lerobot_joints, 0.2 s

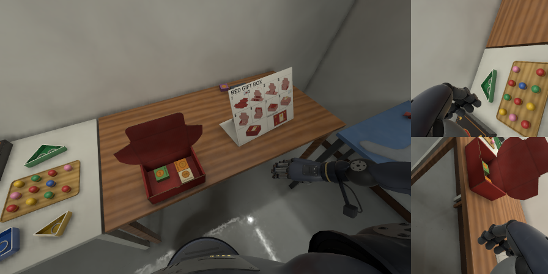R joints 20 101 -68 124 -44 10 77, 329 -358 916, 29 -8 -95, 36 93 3, 84, tips 15 -3 124, 21 96 125, 4 97 125, -13 96 122, -27 95 107. L joints 50 121 -76 94 136 -33 -68, 314 687 1091, 9 29 -95, -96 28 0, 84, tips 15 2 124, 21 -96 125, 4 -96 125, -12 -97 122, -28 -97 106. Torso joints 783. Base. Head -9 52. Camera 123 -11 1488, 61 -9 -78, -15 -99 0
{"right_j1.pos": 19.8, "right_j2.pos": 100.8, "right_j3.pos": -68.3, "right_j4.pos": 123.9, "right_j5.pos": -44.2, "right_j6.pos": 9.5, "right_j7.pos": 76.6, "right_grip.pos": 87, "right_thumb_x.pos": 15.0, "right_thumb_y.pos": -2.6, "right_thumb_z.pos": 124.4, "right_index_x.pos": 21.2, "right_index_y.pos": 96.1, "right_index_z.pos": 125.5, "right_middle_x.pos": 3.6, "right_middle_y.pos": 96.6, "right_middle_z.pos": 125.4, "right_ring_x.pos": -12.9, "right_ring_y.pos": 96.4, "right_ring_z.pos": 121.7, "right_little_x.pos": -27.1, "right_little_y.pos": 95.2, "right_little_z.pos": 106.9, "left_j1.pos": 50.4, "left_j2.pos": 121.3, "left_j3.pos": -75.6, "left_j4.pos": 94.0, "left_j5.pos": 135.7, "left_j6.pos": -33.4, "left_j7.pos": -67.9, "left_grip.pos": 87, "left_thumb_x.pos": 14.6, "left_thumb_y.pos": 2.4, "left_thumb_z.pos": 124.4, "left_index_x.pos": 21.2, "left_index_y.pos": -96.2, "left_index_z.pos": 125.4, "left_middle_x.pos": 4.2, "left_middle_y.pos": -96.3, "left_middle_z.pos": 125.1, "left_ring_x.pos": -12.2, "left_ring_y.pos": -97.2, "left_ring_z.pos": 121.8, "left_little_x.pos": -27.5, "left_little_y.pos": -96.8, "left_little_z.pos": 106.2, "t1.pos": 782.6, "forward.pos": 0.0, "left.pos": 0.0, "turn_left.pos": 0.0, "pan.pos": -8.6, "tilt.pos": 51.6}

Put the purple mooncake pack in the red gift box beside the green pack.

{"right_j1.pos": 20.0, "right_j2.pos": 100.6, "right_j3.pos": -68.4, "right_j4.pos": 123.6, "right_j5.pos": -44.0, "right_j6.pos": 9.8, "right_j7.pos": 76.4, "right_grip.pos": 87, "right_thumb_x.pos": 15.0, "right_thumb_y.pos": -2.5, "right_thumb_z.pos": 124.4, "right_index_x.pos": 21.5, "right_index_y.pos": 96.7, "right_index_z.pos": 125.4, "right_middle_x.pos": 3.7, "right_middle_y.pos": 96.7, "right_middle_z.pos": 125.4, "right_ring_x.pos": -12.8, "right_ring_y.pos": 96.6, "right_ring_z.pos": 121.7, "right_little_x.pos": -27.4, "right_little_y.pos": 97.3, "right_little_z.pos": 106.5, "left_j1.pos": 50.1, "left_j2.pos": 121.3, "left_j3.pos": -75.3, "left_j4.pos": 94.3, "left_j5.pos": 135.5, "left_j6.pos": -33.2, "left_j7.pos": -67.5, "left_grip.pos": 87, "left_thumb_x.pos": 14.6, "left_thumb_y.pos": 2.3, "left_thumb_z.pos": 124.5, "left_index_x.pos": 21.2, "left_index_y.pos": -96.4, "left_index_z.pos": 125.3, "left_middle_x.pos": 4.3, "left_middle_y.pos": -96.5, "left_middle_z.pos": 125.1, "left_ring_x.pos": -12.2, "left_ring_y.pos": -97.3, "left_ring_z.pos": 121.8, "left_little_x.pos": -27.7, "left_little_y.pos": -97.2, "left_little_z.pos": 105.7, "t1.pos": 782.6, "forward.pos": 28.5, "left.pos": -1.2, "turn_left.pos": -5.5, "pan.pos": -8.4, "tilt.pos": 51.6}
